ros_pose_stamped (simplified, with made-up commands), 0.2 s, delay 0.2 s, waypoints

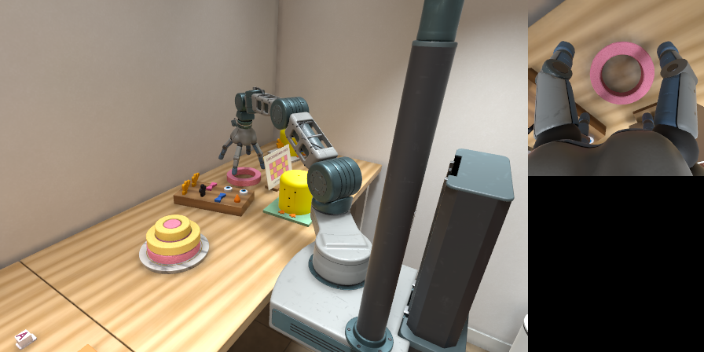R 647 -386 93, 13 -7 -99, -94 -31 -10, 160, tips 0 -94 158, 93 0 157, 0 94 158, -93 0 158. Base. Camera -122 658 609, 48 -77 -41, -84 -54 3
pose: {position: {x: 0.6470, y: -0.3864, z: 0.0927}, orientation: {x: -0.807, y: 0.587, z: -0.072, w: 0.012}}
gripper: {position: 0.1604}
thumb: {thumb_x: 0.0000, thumb_y: -0.0936, thumb_z: 0.1576}
index: {index_x: 0.0933, index_y: 0.0000, index_z: 0.1574}
middle: {middle_x: 0.0000, middle_y: 0.0936, middle_z: 0.1576}
ring: {ring_x: -0.0933, ring_y: 0.0000, ring_z: 0.1576}
base: {forward: 0.0000, left: 0.0000, turn_left: 0.000}

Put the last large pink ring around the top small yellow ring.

pose: {position: {x: 0.6459, y: -0.3920, z: 0.0607}, orientation: {x: -0.800, y: 0.598, z: -0.035, w: 0.006}}
thumb: {thumb_x: 0.0000, thumb_y: -0.0932, thumb_z: 0.1572}
index: {index_x: 0.0932, index_y: 0.0000, index_z: 0.1575}
middle: {middle_x: 0.0000, middle_y: 0.0939, middle_z: 0.1576}
ring: {ring_x: -0.0939, ring_y: 0.0000, ring_z: 0.1577}
base: {forward: 0.0003, left: 0.0000, turn_left: 0.001}
